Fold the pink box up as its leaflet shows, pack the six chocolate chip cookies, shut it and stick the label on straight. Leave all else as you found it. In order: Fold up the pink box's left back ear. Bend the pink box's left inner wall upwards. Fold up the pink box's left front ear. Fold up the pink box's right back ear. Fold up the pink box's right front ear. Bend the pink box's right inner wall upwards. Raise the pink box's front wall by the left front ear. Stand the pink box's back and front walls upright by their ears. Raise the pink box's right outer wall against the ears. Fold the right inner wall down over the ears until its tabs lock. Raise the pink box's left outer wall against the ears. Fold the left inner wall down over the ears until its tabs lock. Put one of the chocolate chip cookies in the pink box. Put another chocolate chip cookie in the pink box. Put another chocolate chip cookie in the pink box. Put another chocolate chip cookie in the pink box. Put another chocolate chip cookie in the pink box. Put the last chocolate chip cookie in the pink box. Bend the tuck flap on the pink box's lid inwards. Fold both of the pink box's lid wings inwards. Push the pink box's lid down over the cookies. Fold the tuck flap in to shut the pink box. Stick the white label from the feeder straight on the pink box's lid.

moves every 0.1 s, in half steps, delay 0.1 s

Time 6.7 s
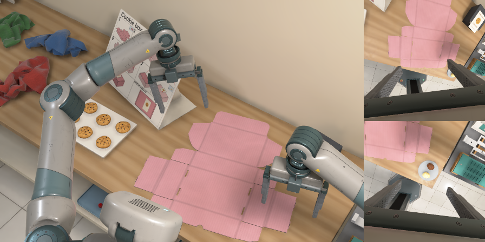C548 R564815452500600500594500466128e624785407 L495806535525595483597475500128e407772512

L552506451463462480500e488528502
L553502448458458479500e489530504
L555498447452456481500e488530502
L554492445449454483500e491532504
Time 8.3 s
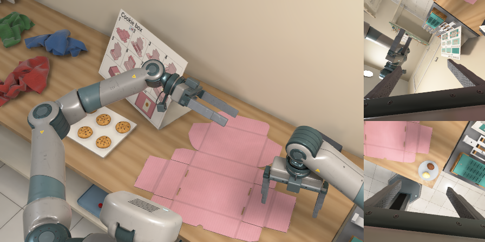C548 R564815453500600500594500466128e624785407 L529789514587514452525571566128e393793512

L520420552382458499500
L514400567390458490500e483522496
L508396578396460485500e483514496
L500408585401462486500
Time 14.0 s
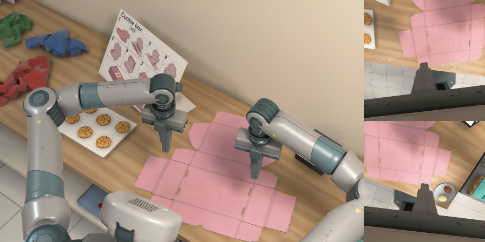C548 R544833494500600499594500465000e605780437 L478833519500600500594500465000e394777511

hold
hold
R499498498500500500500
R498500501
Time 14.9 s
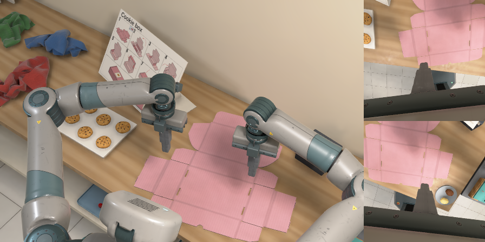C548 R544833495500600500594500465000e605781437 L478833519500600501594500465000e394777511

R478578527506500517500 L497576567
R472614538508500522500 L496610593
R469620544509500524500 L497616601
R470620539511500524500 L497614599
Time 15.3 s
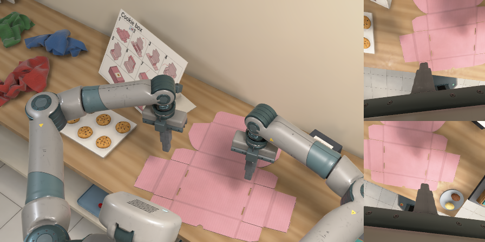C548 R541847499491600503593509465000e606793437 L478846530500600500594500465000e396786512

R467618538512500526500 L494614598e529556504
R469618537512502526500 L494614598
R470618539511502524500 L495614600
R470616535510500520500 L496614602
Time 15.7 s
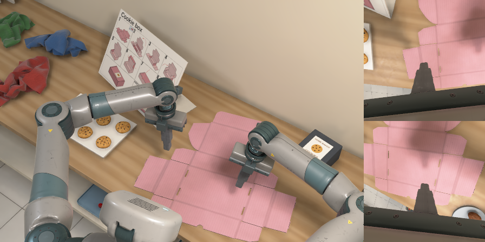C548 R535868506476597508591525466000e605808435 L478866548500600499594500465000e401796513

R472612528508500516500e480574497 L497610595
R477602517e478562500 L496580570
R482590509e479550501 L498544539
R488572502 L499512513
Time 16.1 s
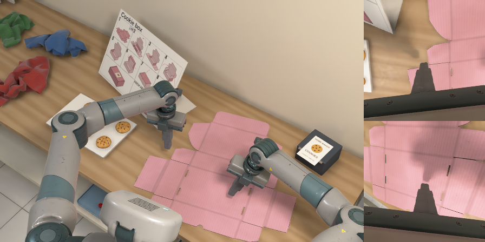C548 R531885511468594511588534467000e603818434 L477883562500600499594500465000e408803512

R495552498
R499530496
hold
hold
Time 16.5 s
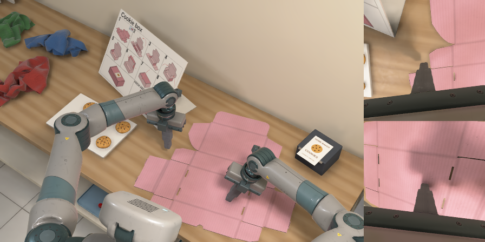C548 R530893512468594513588535468000e601822434 L477884563500600501594500465000e409804512

hold
hold
hold
hold
hold
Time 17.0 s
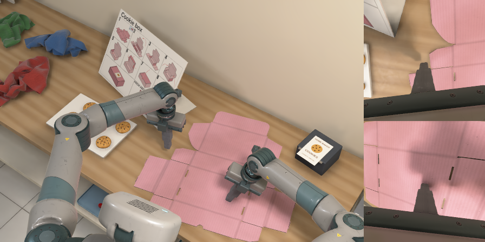C548 R530893512468594513588535467000e601822434 L477884563500600501594500465000e410804512

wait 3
R499524496 L503530501
R499526496 L503558501
L504566499
L504548499
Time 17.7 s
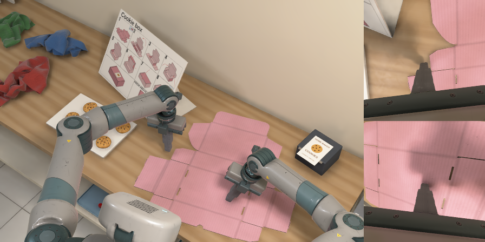C548 R530893512468594513588535467000e601822434 L477892564500600500594500465000e412809512

L507524497
L511510496
L517504494
L521504492
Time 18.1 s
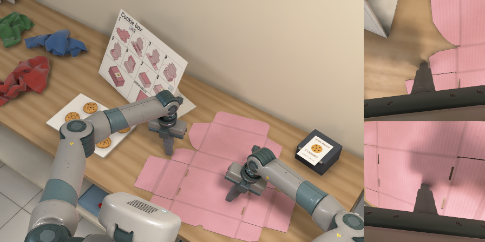C548 R530893512468594513588535467000e601822434 L478894563500600501594500466000e413810511

L519496493
L511488496e510490503
L513474495
L517458494
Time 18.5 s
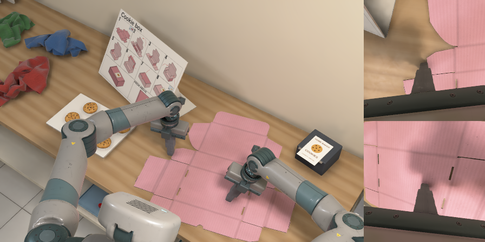C548 R530893512468594513588534467000e601822434 L479893563499600501594501466000e414809512

L527444488
L539434483
L554436478
L567444473
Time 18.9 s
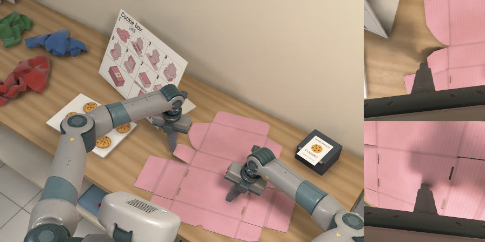C548 R530893512468594513588534467000e601822434 L483882561499600501594501466000e415804512

L576462469
L582478467e561486498
L581492470
L577504471499500496500
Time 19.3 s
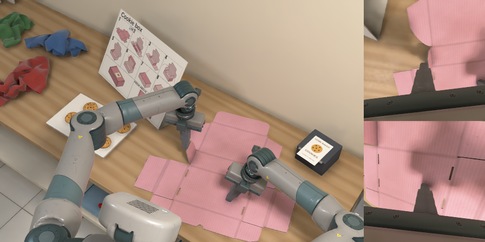C548 R530893512468594513588535467000e601822434 L497877556500600501594501465000e424801512

L569526474496500491500
L560546478494500485500
L547562482495500487500
L536568487496500491500
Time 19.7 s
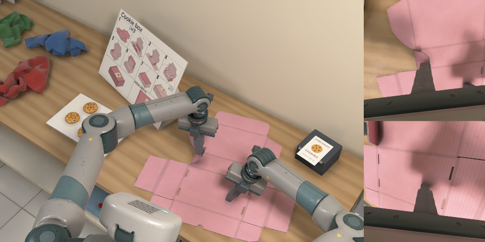C548 R530893512468594513588535467000e601822434 L508883552506600498594494466000e431806511

L522560492
L509542496
L487498505
L463454514e464470511
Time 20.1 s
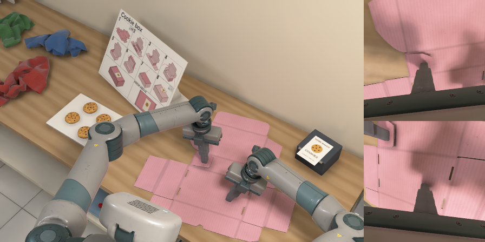C548 R530893512467594513588535467000e601822434 L510891551507600497594492466000e433811509

L436414524
L418400526
L399414521
L379440509
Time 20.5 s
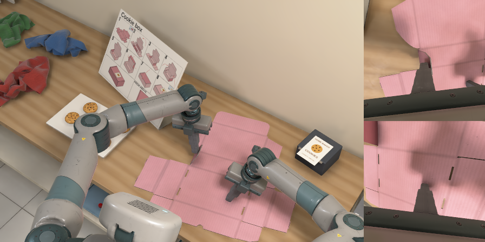C548 R530893512468594513588535467000e601822434 L498876555508600498594492466000e420802512

L359476493e363486500
L347502478e351498490
L348528465502500512500e370500484
L353546457507500525500
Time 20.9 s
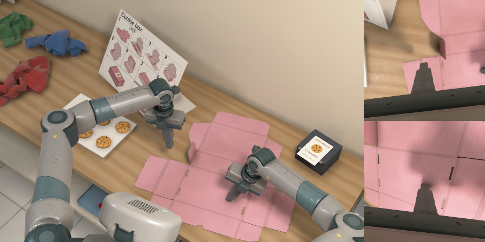C548 R530893512468594513588535467000e601822434 L473874553507600499594493466000e395800511

L363558453511500534500
L372556456512500538500
L412540469508500527500
L454520485
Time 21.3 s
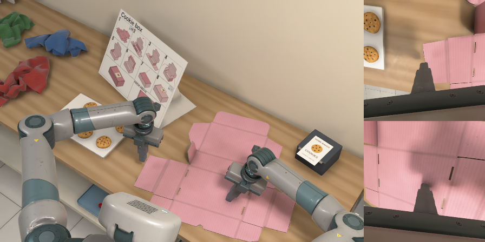C548 R530893512468594513588535467000e601822434 L451883545487599506593514466000e382802508

hold
L498502501499500503500
hold
L502506499
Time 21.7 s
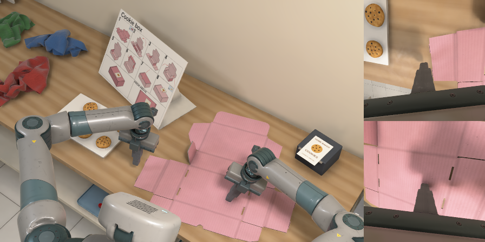C548 R530893512468594513588535467000e601822434 L449884545485599506593516466000e382802508

L502530499
L503558501500502500500
L503564501
L504548500
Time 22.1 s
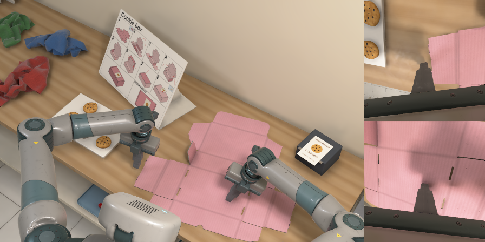C548 R530893512468594513588535467000e601822434 L449891545485599506592516465000e383806508

L507524497
L513508495499500498500
L519506493497500493500e504502500
L522504492495500487500e495502498
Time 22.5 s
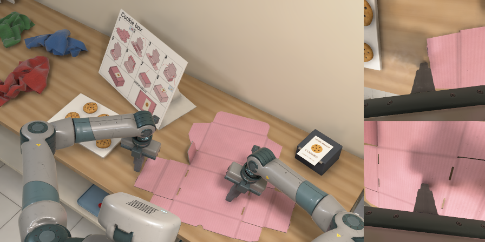C548 R530893512468594513588534467000e601822434 L450894545486599506592515465000e384807508

L519500493495500487500e490500497
L513492495496500489500
L513478495496500491500
L515462494496500491500
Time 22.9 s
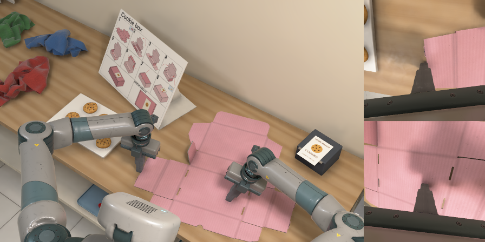C548 R530893512468594513588534467000e601822434 L451893544491600503593509465000e382807508

L526444490495500487500
L539434485494500483500
L552434480
L564442476
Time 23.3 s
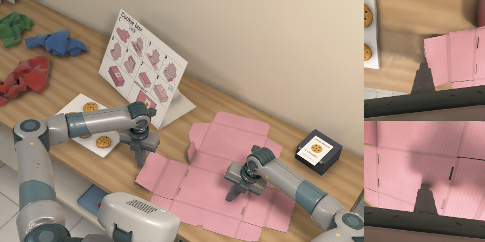C548 R530893512468594513588534467000e601822434 L455883543498600501594503465000e380803508

L576456469
L582472467e551486515
L582492469
L579508471499502496500
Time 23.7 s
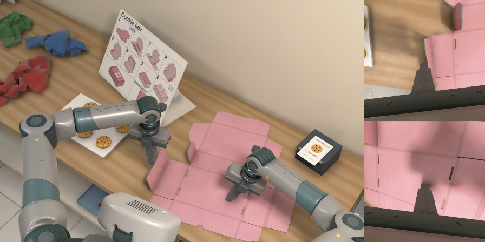C548 R530893512468594513588535467000e601822434 L467876538499600501594501465000e388800510

L573530473496502491500
L564550476494500485500
L551564481494500485500
L536570487496500489500
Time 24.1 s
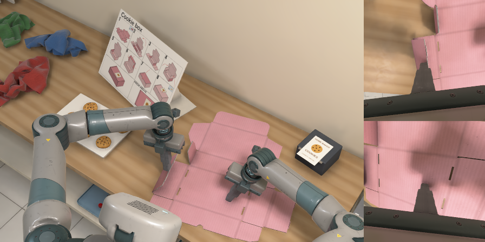C548 R530893512468594513588535467000e601822434 L480881533506600498593494465000e395805511

L521564492
L509544496
L485496506
L459450515
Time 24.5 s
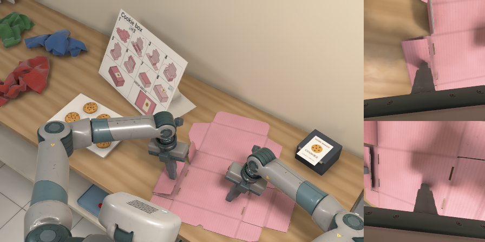C548 R530893512468594513588535467000e601822434 L482889533508600497593491464000e396810510

L433416525e439444497
L417404525e431442494
L416420493e422452486
L422444452e415470478
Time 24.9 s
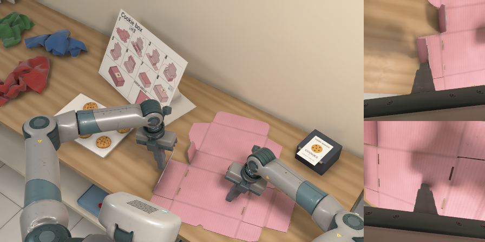C548 R530893512468594513588535467000e601822434 L469874536508600498593491465000e384801509

L431474402
L443498376501500502500
L464548386502500510500
L484590416504500518500
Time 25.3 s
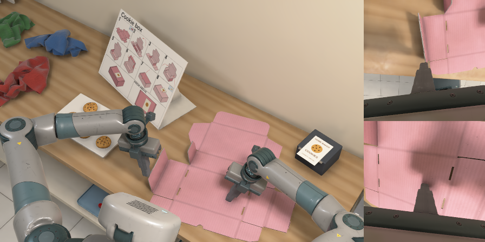C548 R530893512468594513588535467000e601822434 L458873518507600499593493465000e370800504

L498586454504500516500
L503548480502500510500
hold
hold
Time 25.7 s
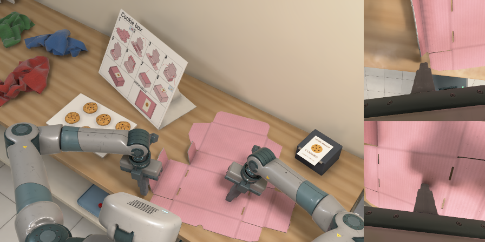C548 R530893512468594513588535467000e601822434 L458884512500600501594500465000e374806505

hold
L500532500
L501560497500498500500e507528497
L501570497e509532496
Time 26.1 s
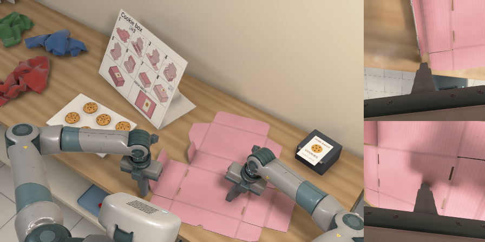C548 R530893512468594513588535467000e601822434 L458888512500600500594500465000e375808505

L504550499
L507526497
L513510495
L517504494
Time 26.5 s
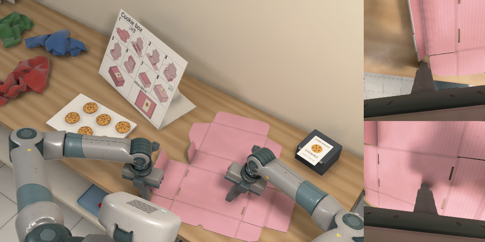C548 R530893512468594513588535467000e601822434 L458894512499600501594501466000e376810505

L521504492
L519498493
L515488494
L513476495
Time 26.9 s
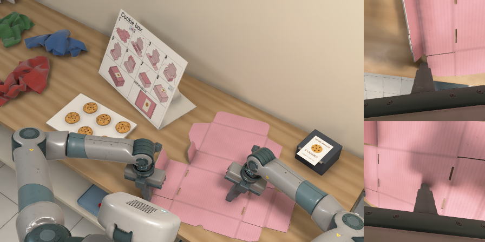C548 R530893512468594513588534467000e601822434 L460894511499600501594501466000e378811505

L517460494
L526446490
L539436485
L554436480
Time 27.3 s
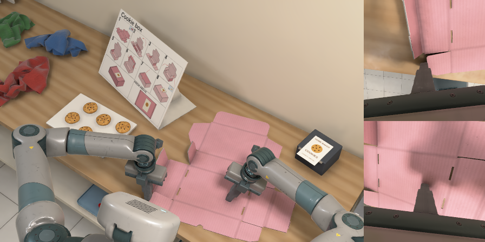C548 R530893512468594513588534467000e601822434 L461887511498600501594502466000e378808506

L567442475
L577460471e565482520
L582476469
L583496471
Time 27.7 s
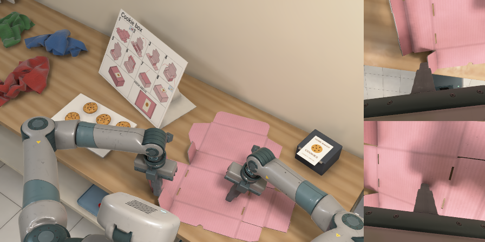C548 R530893512468594513588535467000e601822434 L473877506499600500594501466000e390803510

L577504473499500496500
L569524474496500491500
L560544478494500485500
L547562482494500485500
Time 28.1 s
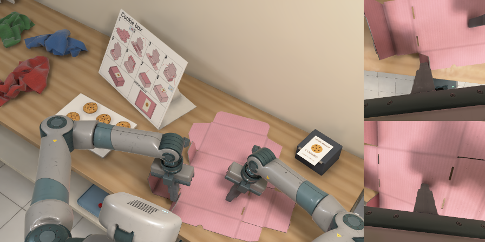C548 R530893512468594513588535467000e601822434 L486880502503600499594497466000e400807511

L537568486498500488500
R499522496 L526562490
R500512496 L513544495
R509478496497500497500 L489500504
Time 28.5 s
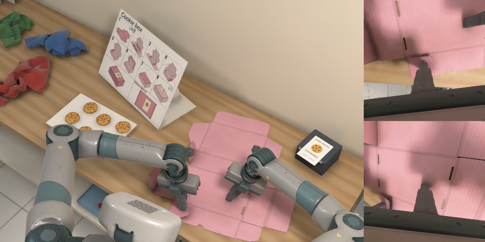C548 R530893512468594513588535467000e601822434 L491891500508600498594492466000e402815510

R525440497495500493500 L466456513e463466503
R562412500493500481500 L439418521
R595402503491500471500 L429398527500500500500
R619428511488500468500 L447406535
